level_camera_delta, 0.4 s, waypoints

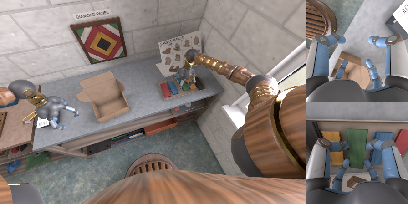R 256 823 670, 1 100 0, -89 1 45, 70, tips 0 -46 177, 44 2 177, 2 43 176, -46 -4 177. L -535 695 300, 0 100 0, -98 0 -18, 100, tips 0 59 179, 60 0 178, 0 -60 179, -60 0 179. Base. Camera 1693, 0 86 50, 100 0 0

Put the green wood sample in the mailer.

R473458483500485500485t500515495i480490492m492483494r523507491 L500500500500500500501t500499500i500500500m499500500r500501500 B500500500
